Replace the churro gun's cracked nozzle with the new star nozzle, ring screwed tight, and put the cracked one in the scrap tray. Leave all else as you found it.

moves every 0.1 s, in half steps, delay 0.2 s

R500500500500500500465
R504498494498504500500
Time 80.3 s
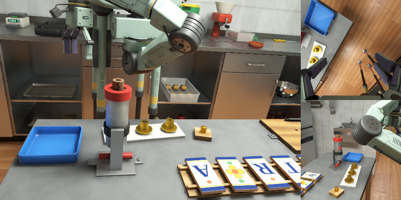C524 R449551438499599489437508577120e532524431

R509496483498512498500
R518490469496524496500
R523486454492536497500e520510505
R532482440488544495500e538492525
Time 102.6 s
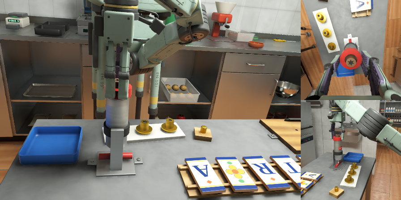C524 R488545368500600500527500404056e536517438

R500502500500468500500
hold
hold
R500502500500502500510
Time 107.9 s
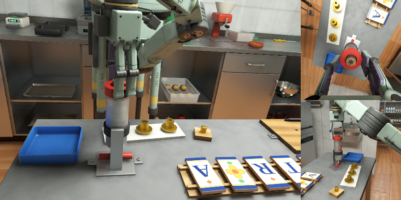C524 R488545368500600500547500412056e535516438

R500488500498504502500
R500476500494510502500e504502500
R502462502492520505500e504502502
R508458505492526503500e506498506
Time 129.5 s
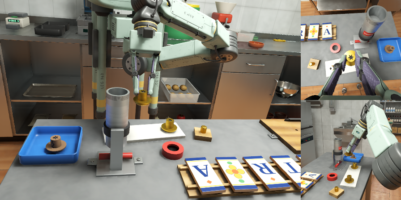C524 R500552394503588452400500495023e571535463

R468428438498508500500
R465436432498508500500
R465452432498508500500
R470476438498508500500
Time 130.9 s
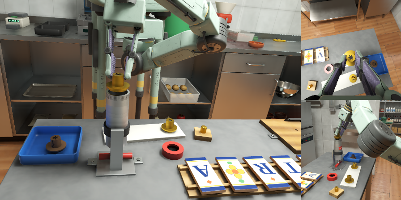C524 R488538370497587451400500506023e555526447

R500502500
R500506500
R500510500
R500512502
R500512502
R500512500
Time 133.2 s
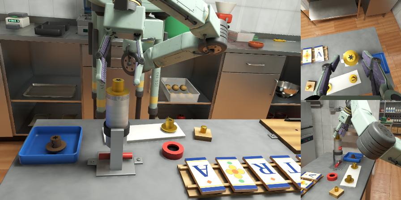C524 R488541370497588452400500506072e556527447

hold
R500492504
R501480510
R508472524502496502500
R521472539506488506500
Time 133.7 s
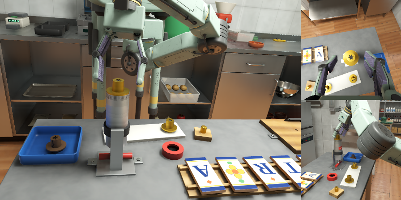C524 R488540371497587452400500506075e556527447

R535484546513480509500
R547508543519474511500
R551526537523470512500
R555536534525466512500
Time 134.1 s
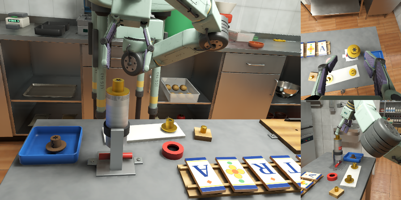C524 R494536379497590457400495495075e559525452

R554540530523466510500
R552544528523466508500
R552548524523466506500
R553556518523464506500e523524516
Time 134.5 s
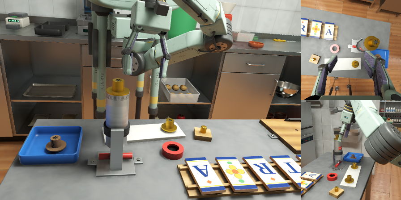C524 R505544386498596472405489470075e565528458

R551564510520464505500e521528511
R552576500522464502500e519530507
R545582489520468503500e512530495
R536586475516472501500e507534485
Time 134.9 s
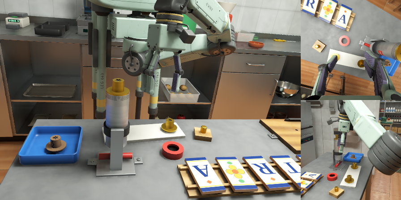C524 R518559390499599489419493441075e570534461

R526578468512480499500e501528482
R516566469508488499500e493504486
R510546473504492500500e492490495
R505528480e494494494
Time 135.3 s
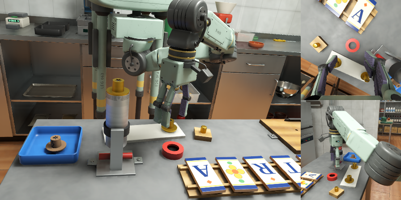C524 R524576384499600500430500429075e570539458

R503516488500498500500e498502494
R502508494
hold
hold
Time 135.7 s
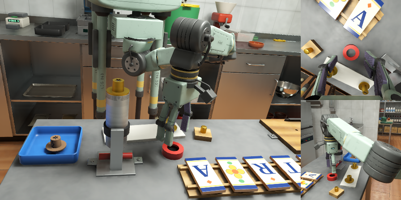C524 R525580381500600501432500427075e569538456

hold
hold
R500512500
R500526500
R500540500
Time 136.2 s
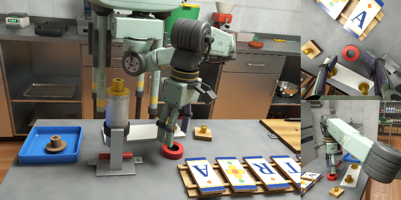C524 R525581381500600500432500427075e569539457

R498544502
R498538502
R500526500
hold
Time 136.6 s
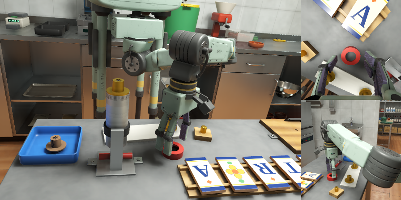C524 R525589381500600501432500427075e571543457

hold
R500500500
hold
hold
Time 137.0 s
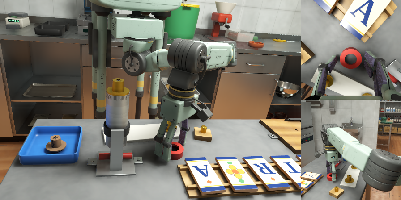C524 R525591381500600500432500427075e571543457

R500500500500500500471
hold
hold
hold
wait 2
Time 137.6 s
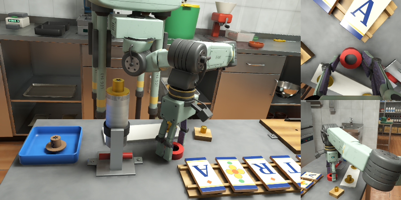C524 R525591381500600500432500427057e571543457

hold
hold
R500492500
R500478500
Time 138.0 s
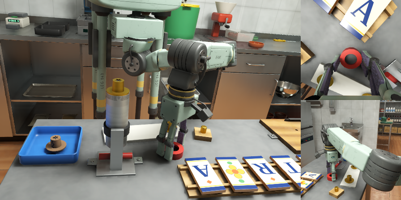C524 R525591381500600500432500427057e571543457

R498456500
R496434502500498500500
R492414505498492500500
R486402507498488500500
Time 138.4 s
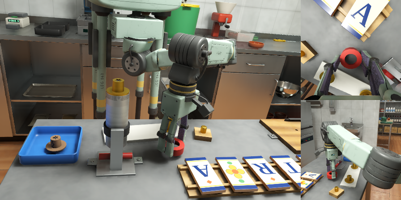C524 R524582381500600500432500427057e570539457

R479396510500482500500
R471396510500476500500e470448496
R462398505498468502500
R456406499496462502500
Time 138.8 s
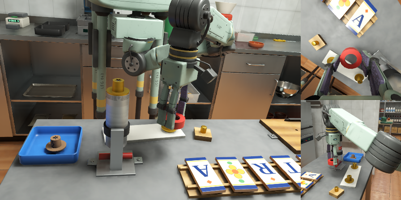C524 R521563382499600499440499420057e564527457

R451416491496458502500
R447432484496458504500e454470471
R448448478498458504500e455488463
R448460474498458504500e453486465
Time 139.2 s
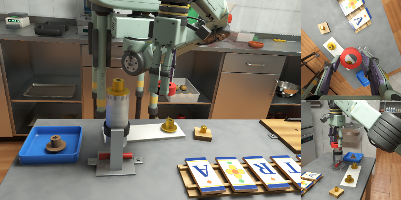C524 R511543382498600496465496406057e554517454

R448468472498458504500e454488467
R446474468496456504500e455494463
R448484468496458504500e457500463
R450492467498458504500e457502465
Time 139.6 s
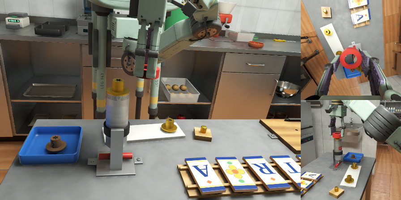C524 R500535376497600495497495400057e544515445

R458502471500458502500e462504471
R466516478504462500500
R481528487506468500500
R494534494508474497500
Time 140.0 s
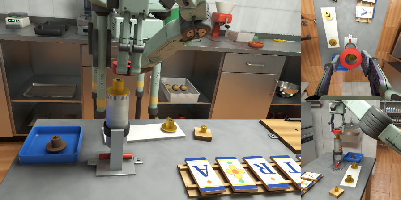C524 R490534369497600494528495404057e535515439

R500532500508482497500
R500524502506488498500
R500514502504492498500
hold
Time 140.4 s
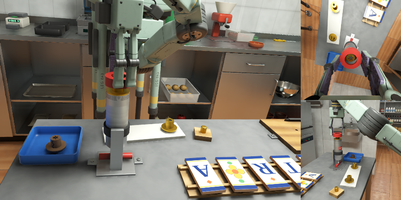C524 R488541368499600499544499410057e535517437

hold
hold
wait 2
R500502498500502500500
R500504498500504500500
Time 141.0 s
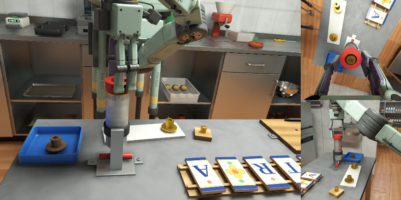C524 R488542368500600500547500412057e534517437

R500506498500508500500
R500506500500512500500
R500504500500520500500
R500504500500528500500
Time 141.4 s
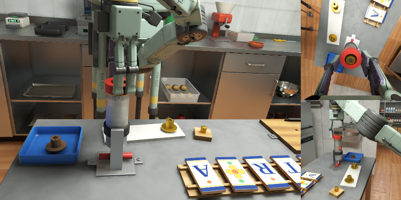C524 R488543368500600500541500409057e535518436

R500504500500532500500
R500504500500538500500
R500504500500544500500
R500504500500548500500
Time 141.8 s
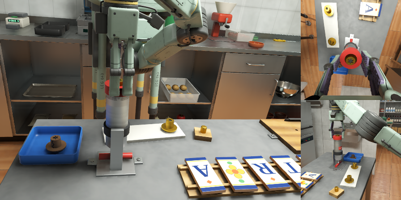C524 R488544368500600500514500401057e535519435

R500504500500560500500
R500500500500576500500
R500502500500590500500
R500504500500592500500
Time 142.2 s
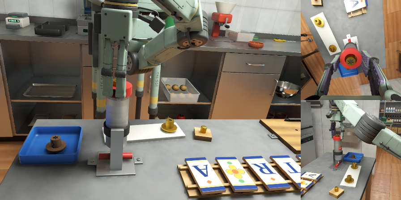C524 R488544368500600500473500404057e536522434

R500504500500594500500
R500504498500594498500
R500504498500592500500
R500504498500592500500
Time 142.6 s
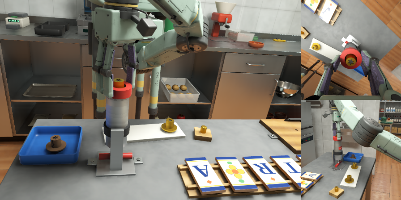C524 R488545368501600500413501451057e536525432

R500504498500594500500
R500504498500590500500
R500504498500592500500
R500504498500594502500
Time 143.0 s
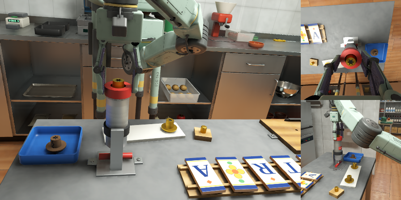C524 R488545368501600500400501509057e536526432

R500504498500594500500
R500504498500592500500
R500504498500592500500
R498504498500592500500
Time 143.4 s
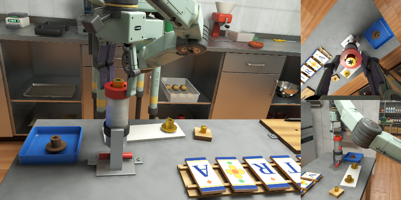C524 R488545368500600500430500571057e536526432

R498504498500592500500
R498504498500594500500
R498504498500592500500
R498504498500594500500
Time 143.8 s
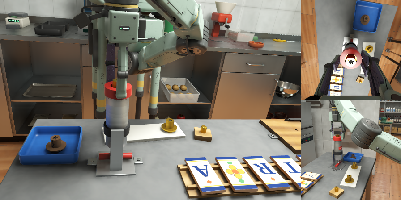C524 R488545368500600500491500600057e536526431

R498504498500592500500
R498504498500594500500
R498504498500594500500
R498506498500594500500
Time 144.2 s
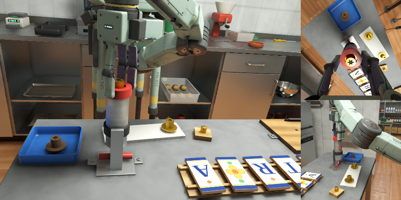C524 R488545368500600500557500582057e537527431

R498504500500594500500
R498504500500594500500
R498504500500594498500
R498504500500592498500
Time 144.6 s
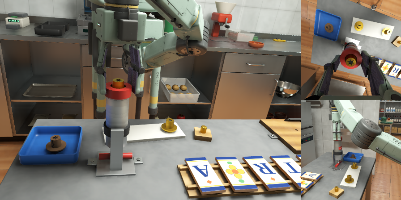C524 R488545368500600500596500527057e537527431

R500504500500576500500
R500504500500560500500
R500504500500536498500
hold
